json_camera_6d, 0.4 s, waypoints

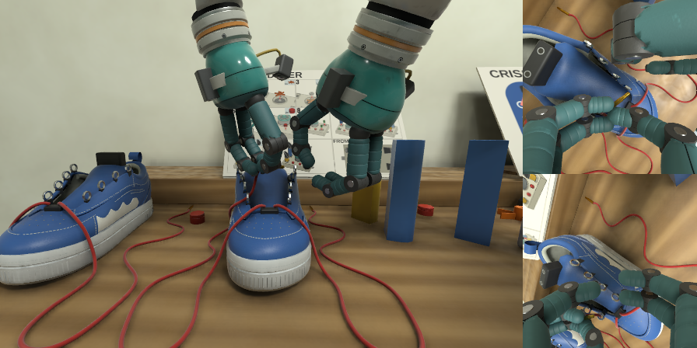R 69 2 298, -23 73 64, 50 66 -56, 18, tips 0 -18 130, 12 17 131, -12 17 131. L 2 -2 295, 27 91 31, 48 15 -87, 0, tips 0 6 130, 12 -4 131, -12 -3 130. Base. Head 0 10. Camera 159, 0 -98 -17
{"right": {"position": [0.069, 0.002, 0.298], "rotation": [0.835, -0.187, 0.517, 0.497, 0.659, -0.565], "gripper": 0.018, "thumb": [0.000, -0.018, 0.130], "index": [0.012, 0.017, 0.131], "middle": [-0.012, 0.017, 0.131]}, "left": {"position": [0.002, -0.002, 0.295], "rotation": [0.835, -0.384, 0.394, 0.478, 0.152, -0.865], "gripper": 0.000, "thumb": [0.000, 0.006, 0.130], "index": [0.012, -0.004, 0.131], "middle": [-0.012, -0.003, 0.130]}, "base": [0.000, 0.000, 0.000], "head": [0.000, 0.175]}

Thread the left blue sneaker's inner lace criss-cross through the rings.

{"right": {"position": [0.077, 0.009, 0.312], "rotation": [0.865, -0.162, 0.474, 0.413, 0.768, -0.490], "gripper": 0.018, "thumb": [0.000, -0.017, 0.130], "index": [0.012, 0.017, 0.131], "middle": [-0.012, 0.016, 0.131]}, "left": {"position": [0.004, 0.003, 0.310], "rotation": [0.871, -0.267, 0.411, 0.472, 0.229, -0.851], "gripper": 0.000, "thumb": [0.000, 0.003, 0.128], "index": [0.012, -0.001, 0.129], "middle": [-0.012, -0.001, 0.130]}, "base": [0.000, 0.000, 0.000], "head": [0.002, 0.175]}
